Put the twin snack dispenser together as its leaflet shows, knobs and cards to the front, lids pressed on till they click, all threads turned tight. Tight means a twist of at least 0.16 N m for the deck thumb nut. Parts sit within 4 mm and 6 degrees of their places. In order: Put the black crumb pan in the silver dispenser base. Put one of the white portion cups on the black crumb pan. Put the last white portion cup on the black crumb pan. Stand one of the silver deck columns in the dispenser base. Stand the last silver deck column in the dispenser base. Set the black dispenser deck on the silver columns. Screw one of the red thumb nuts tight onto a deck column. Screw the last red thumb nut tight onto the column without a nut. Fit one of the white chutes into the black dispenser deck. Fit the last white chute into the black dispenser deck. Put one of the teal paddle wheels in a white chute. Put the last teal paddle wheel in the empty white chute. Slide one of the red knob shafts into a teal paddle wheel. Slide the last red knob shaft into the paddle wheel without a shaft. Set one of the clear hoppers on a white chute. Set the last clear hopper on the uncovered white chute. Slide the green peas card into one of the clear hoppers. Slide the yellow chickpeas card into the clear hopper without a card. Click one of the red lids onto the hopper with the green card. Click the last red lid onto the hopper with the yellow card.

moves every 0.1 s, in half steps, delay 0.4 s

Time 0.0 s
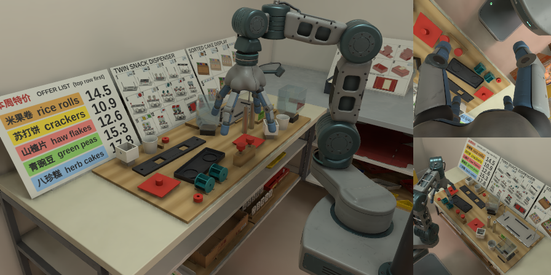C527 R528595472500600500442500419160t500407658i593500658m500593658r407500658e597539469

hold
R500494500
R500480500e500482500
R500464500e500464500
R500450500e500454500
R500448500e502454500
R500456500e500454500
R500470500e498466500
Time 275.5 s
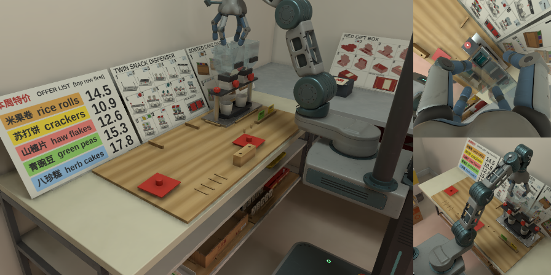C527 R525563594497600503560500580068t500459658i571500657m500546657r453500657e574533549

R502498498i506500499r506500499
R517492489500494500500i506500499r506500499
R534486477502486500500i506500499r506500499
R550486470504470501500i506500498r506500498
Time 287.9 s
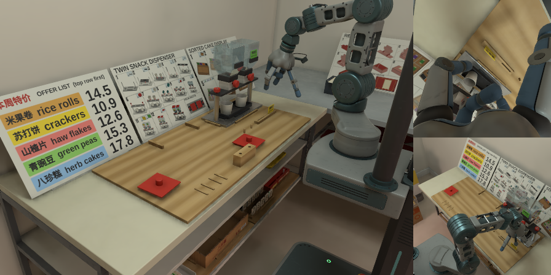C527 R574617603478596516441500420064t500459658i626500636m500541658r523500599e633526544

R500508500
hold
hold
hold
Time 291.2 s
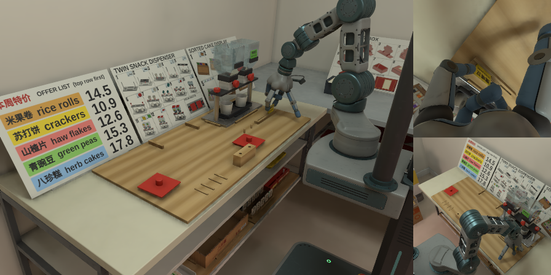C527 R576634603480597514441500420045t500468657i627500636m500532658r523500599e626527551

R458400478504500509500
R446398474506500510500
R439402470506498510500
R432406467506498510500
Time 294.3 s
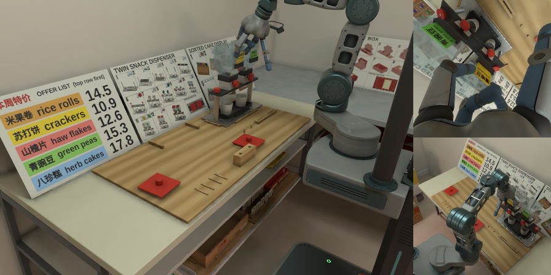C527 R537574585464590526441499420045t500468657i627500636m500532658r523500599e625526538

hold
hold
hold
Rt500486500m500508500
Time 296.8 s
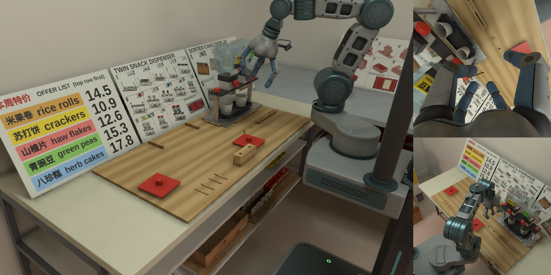C527 R545595558473595513460501408035t500472657i568500657m500527657r473500657e633529538

R496594434486474491500i488500500
R497584448487480493500i488500500
R497566469i488500500
R499548484i488500500e467500511
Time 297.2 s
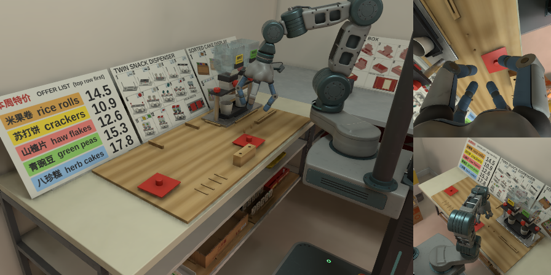C527 R544616541483598496483493402035t500473657i554500657m500527657r473500657e623527539

R501526494i488500500
R502508500i488500500
Rt500503499i497500499m500495499r504500499
R498500500500498500500t500510496i490500495m500486494r514500494
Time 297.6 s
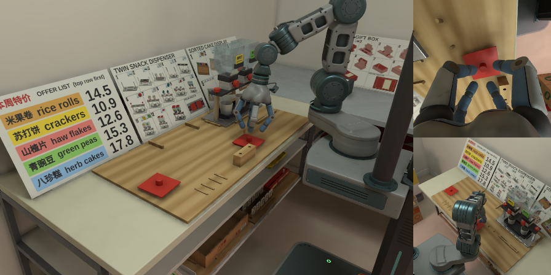C527 R544631532487599489491488401035t500473657i540500658m500527657r473500657e612526540

Rt500502499i496500499m500497499r503500499
Rt500497501i497500501m500505501r496500501
Rr492500503
hold
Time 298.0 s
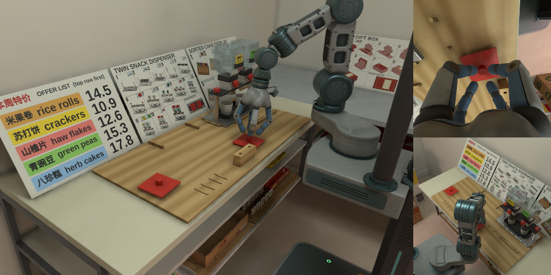C527 R544632532487599489491488401027t500476656i530500656m500522656r477500656e611526541

Rm500502501
hold
hold
R500514500500502500500
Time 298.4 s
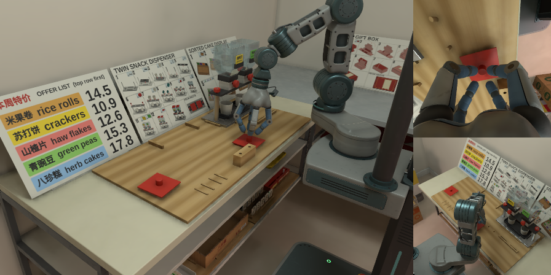C527 R544632532487599489492488401034t500473657i527500657m500527657r474500657e611526541

R500528500500504500500
R498532500500504500500
R500526500e484506507
R500514500
hold
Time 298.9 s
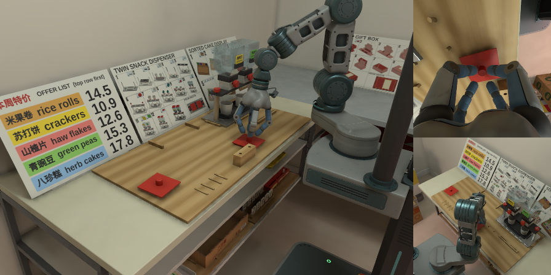C527 R544635532487599489490488401035t500473657i527500657m500527657r474500657e609526541

hold
hold
Rt500505500i495500500m500494500r505500500
Rt500511500i488500500m500488500r511500500
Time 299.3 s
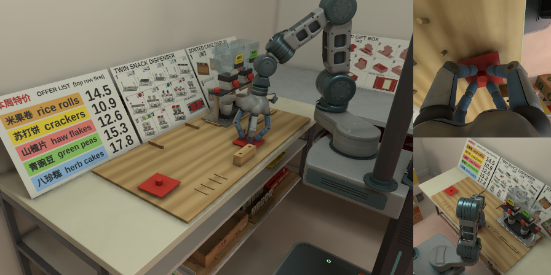C527 R544639532487599489489488401035t500473657i527500657m500527657r474500657e606527541

Rt500511500m500488500
Rt500502499i496500498m500496498r503500499
Rt500508495i486500492m500485492r513500493
Rt500517489i473500483m500472482r526500483
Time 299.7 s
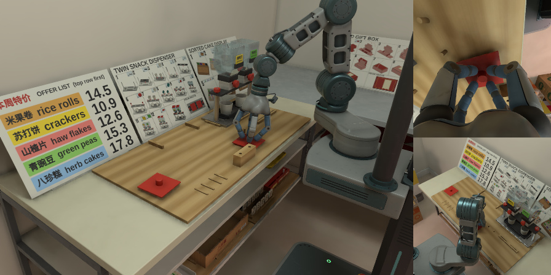C527 R544639532487599489489488401026t500478657i523500657m500522658r478500657e606527541

Rt500522487i467500478m500467477r533500478
Rr531500479
Rt500520488
Rt500518490i472500482m500471481r528500482
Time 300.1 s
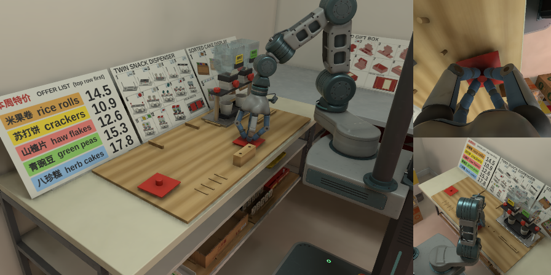C527 R544639532487599489489488401016t500483656i518500656m500517657r483500656e606527541

Rt500513493i478500487m500478486r521500487
R500496500
R502476502
R502450502500502500500
R501422506500514500500
R502400511501526496500t500516492i475500485m500474484r525500485
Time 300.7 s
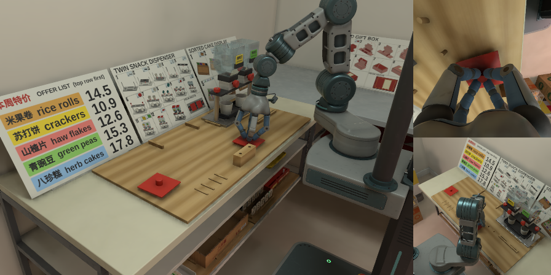C527 R544638532487599489489488401015t500483655i517500656m500517656r483500656e607527541

R504382519499536494500t500518490i471500482m500471481r528500482
R506374530499542494500t500520488i469500478m500468478r531500479
R509376545501546496500
R512382556503548497500
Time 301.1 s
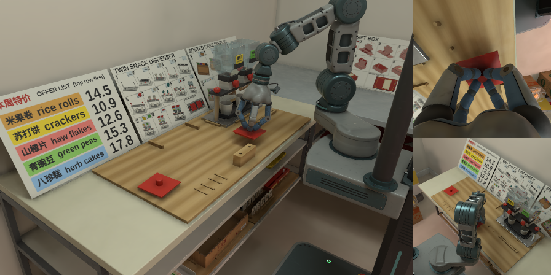C527 R544623534486599491480488403015t500483656i517500656m500517656r483500656e617526541

R514388568503552495500i469500479
R516394579503554495500
R517404590503554497500
R522412597502554498500
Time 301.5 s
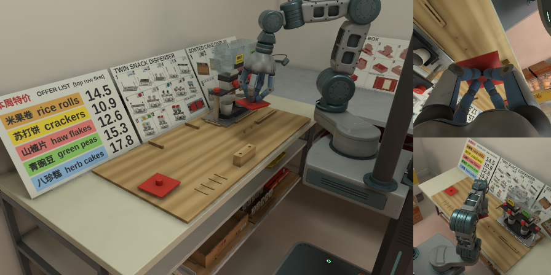C527 R546597543486599496449490414015t500483655i517500656m500517656r483500656e627527540

R522418605502554498500
R519420609500554500500
R514422614500554502500
R511426617502554502500
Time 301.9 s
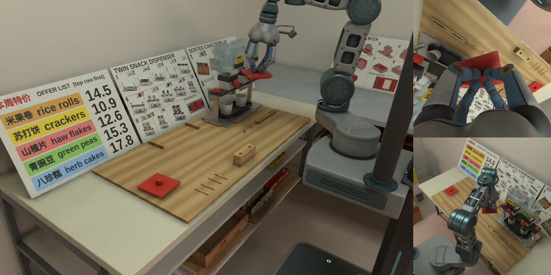C527 R550576561488599503420492440015t500483655i517500656m500517656r483500656e626526540

R505430618505552503500
R493436617509548506500
R473448617515546516500
R457468611520542521500
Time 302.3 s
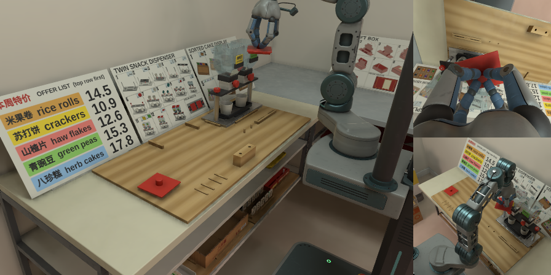C527 R554560584489599506404491475015t500483655i517500656m500517656r483500656e616526545

R455506593512532511500
R460542569498520498500
R472556543490510490500
R488548520488504489500
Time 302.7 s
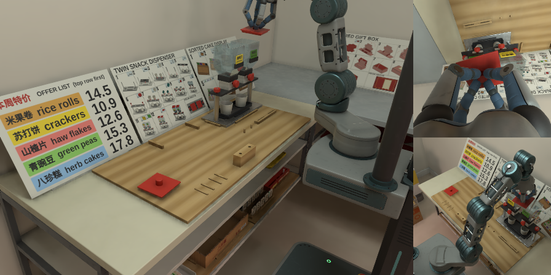C527 R549549608483597519402481507015t500483655i517500656m500517656r483500656e601530556

R497526505493500494500
R500508502
hold
hold
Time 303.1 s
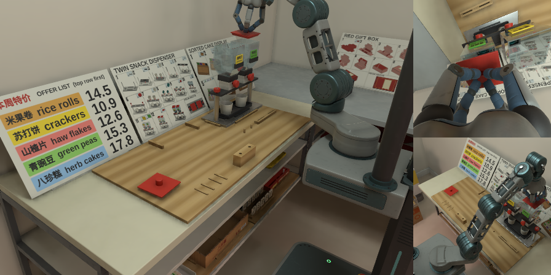C527 R543558618489598515402487517015t500483655i517500656m500517656r483500656e591535565

hold
hold
hold
hold
hold
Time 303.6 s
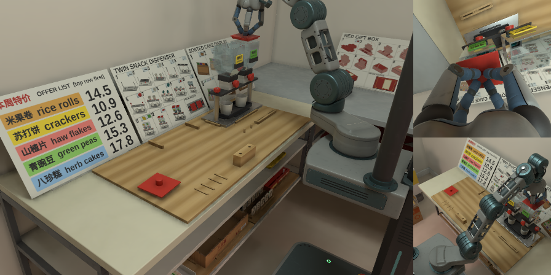C527 R543559618490598514402488517015t500483655i517500656m500517656r483500656e591535565

R500502498
R500506498498500500500
R500508498
R500510498
R500510498
R500510498
R500512500
R500512500
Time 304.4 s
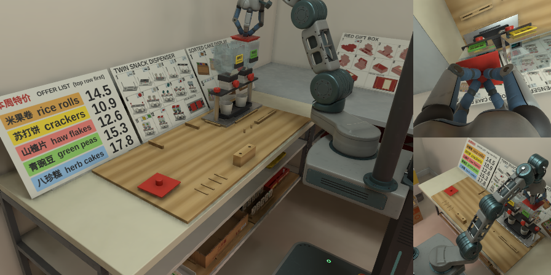C527 R543561618490599513402488517015t500483655i517500656m500517656r483500656e592535565

R500510500
R500512500t500519489i469499479r531499478
R500516500
R500520502
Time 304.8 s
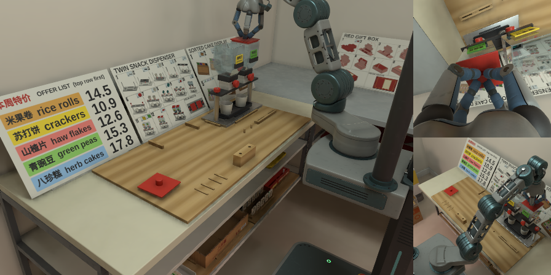C527 R543563618490599513402488517015t500483655i517500656m500517656r483500656e594534564

R498524502
R498528502
hold
R497500503
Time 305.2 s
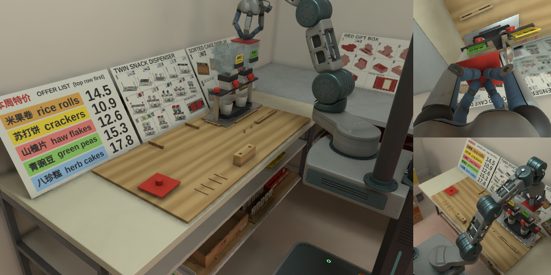C527 R544563617489598514402487517014t500483655i517500656m500517656r483500656e595533563

R497502505498500498500
hold
hold
hold
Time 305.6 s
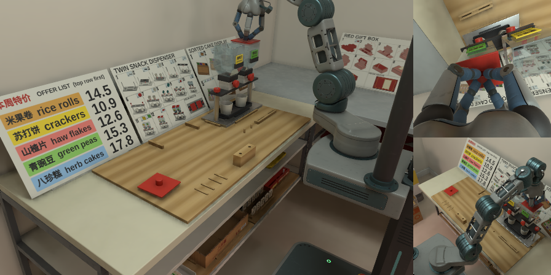C527 R544564617489598514402487517014t500483655i517500656m500517656r483500655e595533563

hold
hold
hold
hold
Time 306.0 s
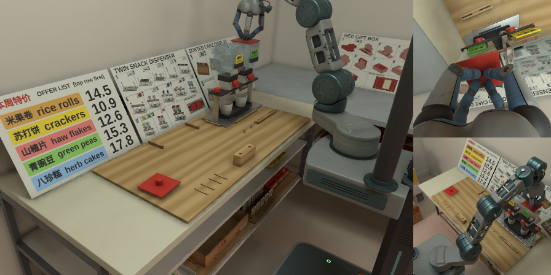C527 R544564617490599514402488517014t500483655i517500656m500517656r483500655e595533563

R500500500
hold
hold
hold
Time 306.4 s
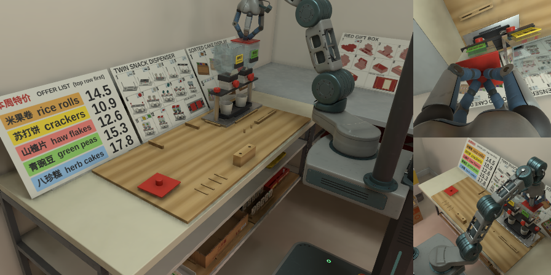C527 R544564617490599514402488517014t500483655i517500656m500517656r483500655e595533563

R500500500
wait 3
Ri470500480m500469479r530500480
Rt500509495i485500492m500484492r515500492
Rt500499500i501500500m500501500r499500500
Rt500498500i502500500m500502500r498500500
Rt500496500i504500500m500504500r496500500
Rt500496500i504500500m500504500r496500500
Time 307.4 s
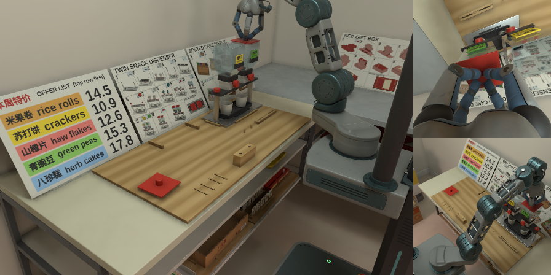C527 R544563617490599513402488517015t500483655i517500656m500517656r483500656e595533563

hold
Rt500499500
Rt500498501i503500500m500503500r497500500
R500498500t500497501i503500501m500503500r497500501
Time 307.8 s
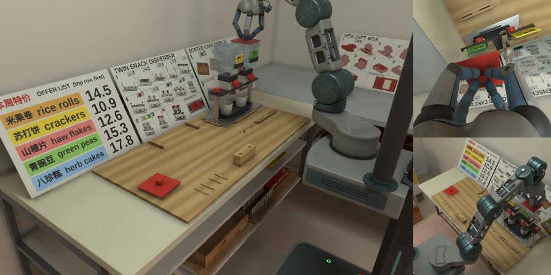C527 R544563617490599514402488517022t500480655i520500656m500520657r480500656e595533563

R500496502498500500500t500496501i503500501m500503500r497500501
Rt500497501m500502501
R498500502i502500501m500502501r498500501
hold
hold
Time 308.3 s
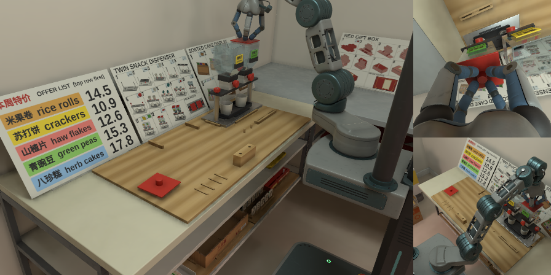C527 R544563617490599514402488517030t500476656i525500657m500525657r475500657e594534563

hold
R500476498507500504500
R502450490512502509500
R506434464510504508500
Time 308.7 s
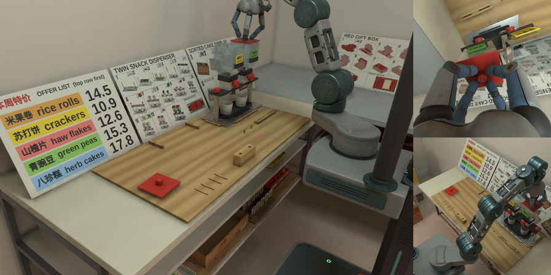C527 R543563618490599513402488517034t500473657i526500658m500527658r474500658e593534564

R506440434503504505500
R502474404492506498500
R501514384483510492500
R488540377483510494500
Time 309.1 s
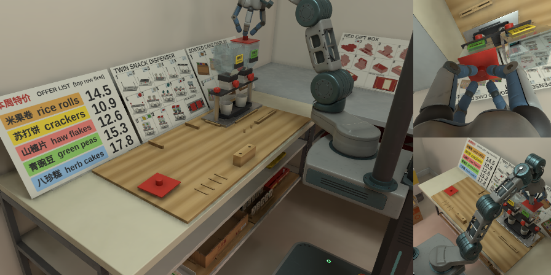C527 R544554615486597519403483518034t500473657i526500658m500527658r473500658e595532561

R471552379486510499500
R460556383489512502500
R453556385491514502500
R447558386492512500500
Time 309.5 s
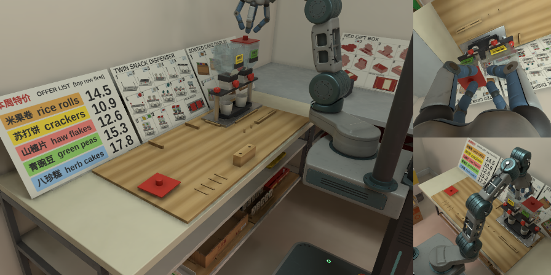C527 R543555592489599512404486525034t500473657i527500658m500527658r473500658e601527548

R443558387490512500500
R440560389489514502500
R440560391489514502500
R438560390492514500500e467500462
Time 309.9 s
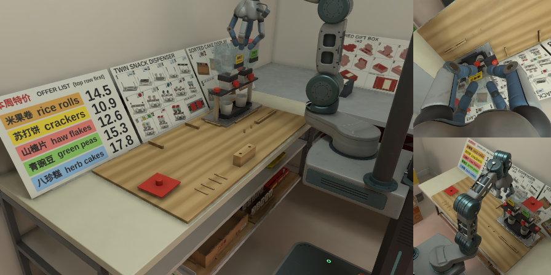C527 R534566567489599508407487534034t500473657i527500658m500527658r473500658e603526537

R437562392494512501500e463500461
R437560392498514502500e458500460
R437556394502514502500e450500458
R435556394504514501500e441502459
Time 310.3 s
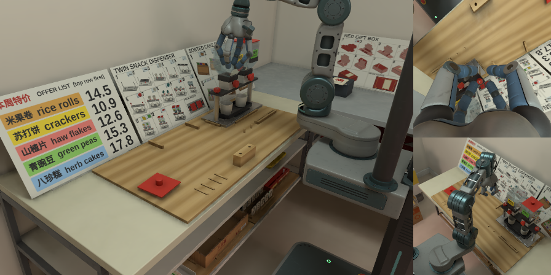C527 R521578544489599502411490545034t500473657i527500658m500527658r473500658e598526528

R435556394502514500500
R435556396500514502500
R435558396497514503500
R435560396495514503500
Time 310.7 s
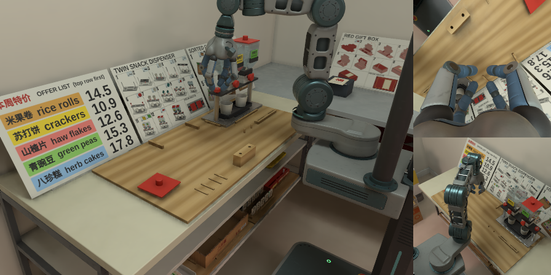C527 R508591521489599503416489554034t500473657i527500658m500527658r473500658e587526520

R434560398493512503500
R436560400493512503500
R436562398495512503500
R436564398495510503500
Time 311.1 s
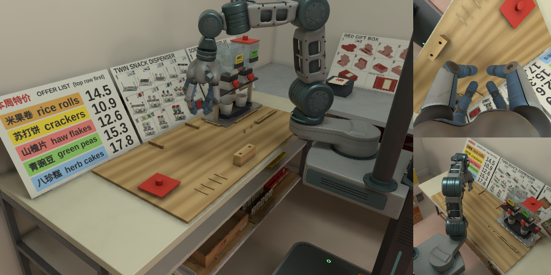C527 R494604499490599504423490562034t500473657i527500658m500527658r473500658e571528510

R437566402495508503500
R443564414495506503500
R453558426
R464550447
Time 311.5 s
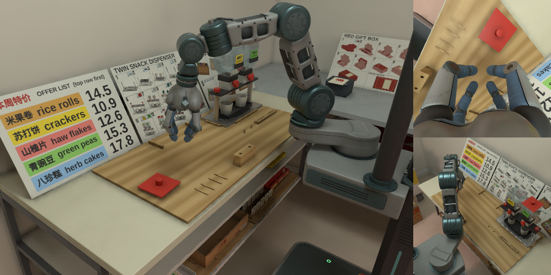C527 R481617477489599502428491569034t500473657i527500658m500527658r473500658e555535497

R478540469
R490522490
R497506497
hold
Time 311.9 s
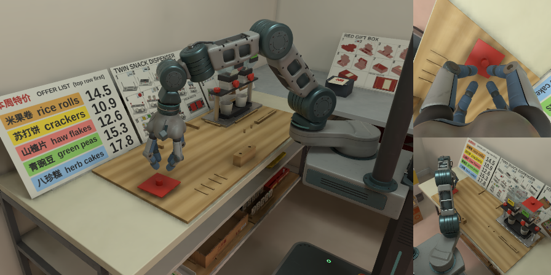C527 R471629461489599501430492571034t500473657i527500658m500527658r473500658e543545485

hold
hold
hold
hold
hold
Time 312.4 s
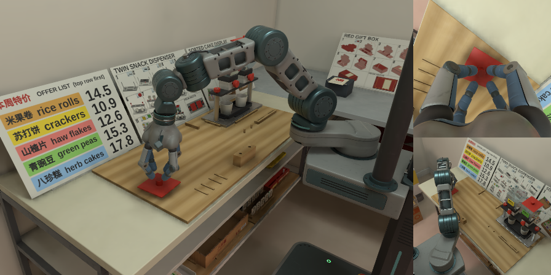C527 R470632460488599500430492571034t500473657i527500658m500527658r473500658e542546484

hold
R500514502
R500528502
R500532502
R500524500
R500514500
hold
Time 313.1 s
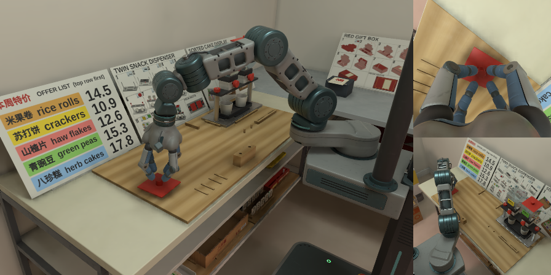C527 R469635460488599500430492571034t500473657i527500658m500527658r473500658e541547484

hold
hold
Rt500511500i488500500m500488500r512500500
hold
